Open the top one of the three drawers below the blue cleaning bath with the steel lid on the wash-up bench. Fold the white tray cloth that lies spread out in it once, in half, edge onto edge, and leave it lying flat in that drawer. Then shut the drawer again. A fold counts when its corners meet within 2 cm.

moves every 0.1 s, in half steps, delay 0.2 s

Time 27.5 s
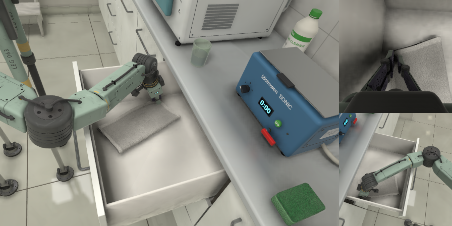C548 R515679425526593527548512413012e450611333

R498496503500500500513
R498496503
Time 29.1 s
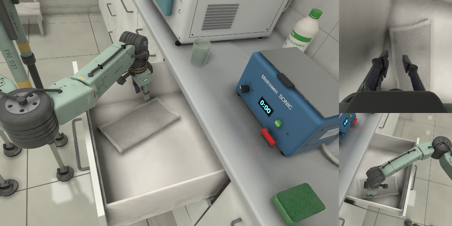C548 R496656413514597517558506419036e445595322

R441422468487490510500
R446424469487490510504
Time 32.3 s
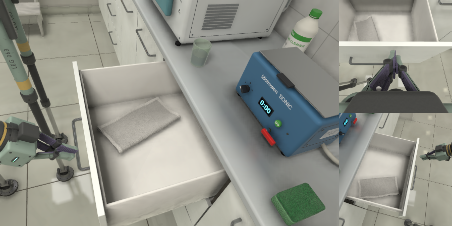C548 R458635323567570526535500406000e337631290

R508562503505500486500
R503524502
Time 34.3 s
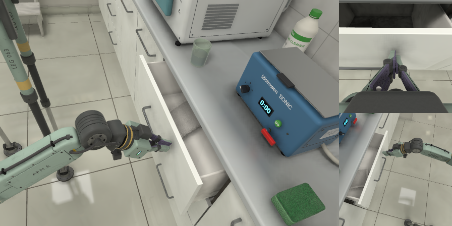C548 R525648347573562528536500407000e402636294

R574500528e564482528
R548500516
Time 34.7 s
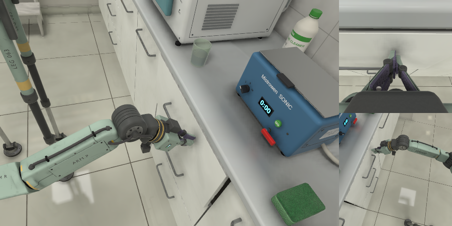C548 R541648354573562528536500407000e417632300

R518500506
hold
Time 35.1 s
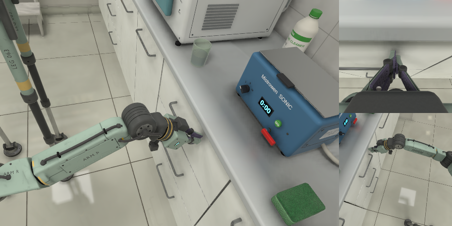C548 R545647355573562528536500407000e420631302

R435474476500502500536
R415468466e430504457
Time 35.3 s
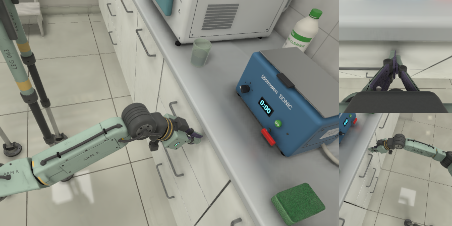C548 R543647354573562528535500406000e418632301

R413468466500498500540e426504459
R414470468500498500540e428502463
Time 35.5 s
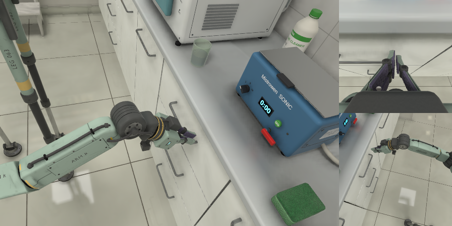C548 R534643351574562527535500406010e411632297

R417472470500500500536e433502469
R447482480
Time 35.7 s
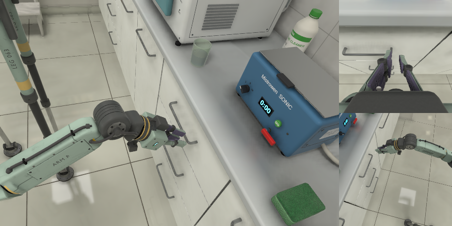C548 R526640348574561528535500406027e404633293

R479494494
R497500500
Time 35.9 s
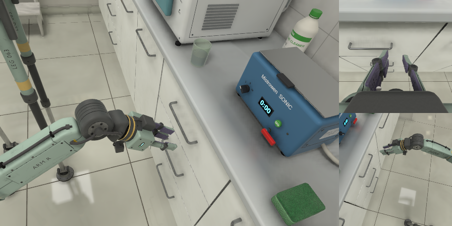C548 R519638345574561527535500406045e398633291

hold
hold
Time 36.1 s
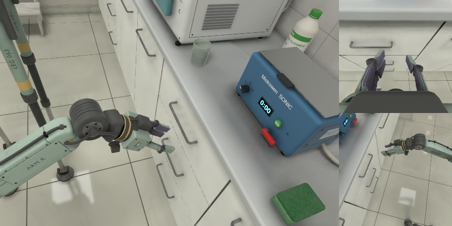C548 R519638345574561527535500406054e398633291

hold
hold
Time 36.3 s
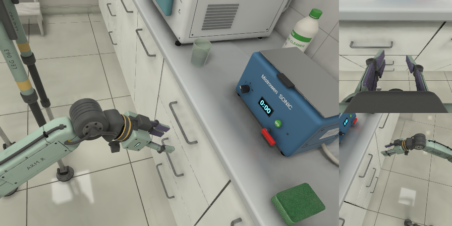C548 R519637345574561527535500406054e398633290

hold
hold
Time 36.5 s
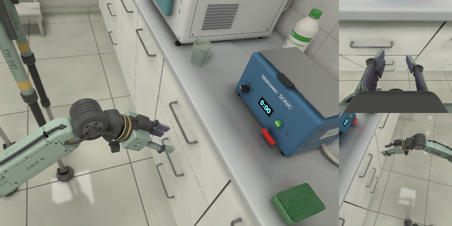C548 R519638345574561527535500406054e398633290

hold
R500500500
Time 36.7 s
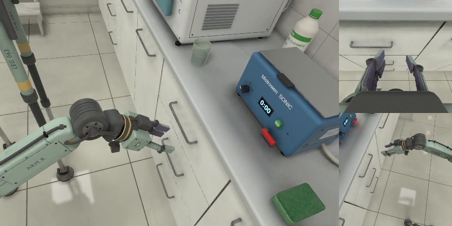C548 R519638345574561527535500406054e398633290

hold
hold
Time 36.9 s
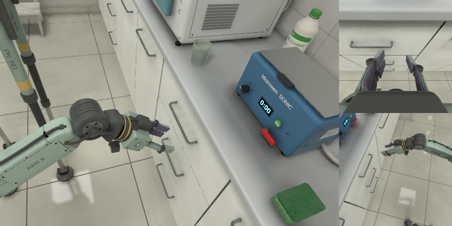C548 R519638345574561527535500406054e398633290

done
